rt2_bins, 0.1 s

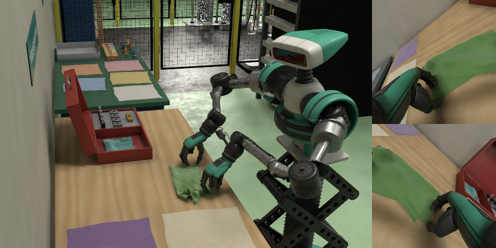R 467 -127 18, 0 0 -100, 100 -2 0, 30, tips 15 24 124, 23 70 125, 6 70 125, -10 40 66, -22 39 60. L 450 87 17, -1 -1 -100, -98 -19 1, 31, tips 15 -24 124, 24 -70 125, 6 -70 125, -10 -40 66, -21 -39 60. Base. Camera 978 1469 951, -26 -87 -41, -96 28 2

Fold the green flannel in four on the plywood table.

0 128 128 127 128 128 128 175 128 128 128 128 128 128 128 128 128 128 128 128 128 128 128 128 128 127 128 128 128 172 128 128 128 128 128 128 128 128 128 128 128 128 128 128 128 128 128 128
